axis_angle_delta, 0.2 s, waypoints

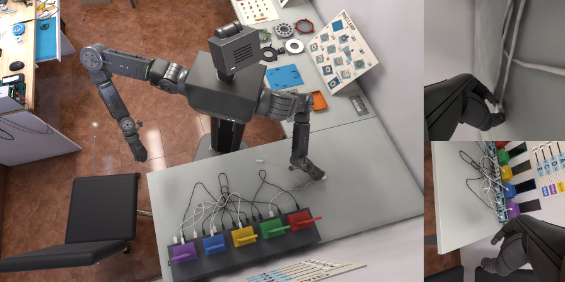R 336 -341 966, 39 -18 -90, 42 91 0, 15, tips 13 20 105, 13 59 105, 6 37 62, -8 34 55, -18 33 50. L 87 570 791, -51 49 -71, -70 -71 1, 5, tips 12 -27 105, 13 -51 106, 6 -38 53, -8 -35 47, -18 -35 43. Base. Camera 585 119 2103, -36 -12 -93, -30 95 -1

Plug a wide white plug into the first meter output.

right position: 0.0 0.0 0.0; thumb: 0.0 0.0 0.0; index: 0.0 0.0 0.0; middle: 0.0 0.0 -0.1; ring: 0.0 0.0 0.0; little: 0.0 0.0 -0.1
left position: -0.1 0.0 0.4; rotation: 0.70 0.30 -0.64 0.3; gripper: 0.0; thumb: 0.1 -1.4 -0.4; index: 0.2 1.6 -0.6; middle: 0.0 0.1 0.1; ring: 0.0 0.0 0.0; little: 0.0 0.0 0.0
base: 0.0 0.0 0.0
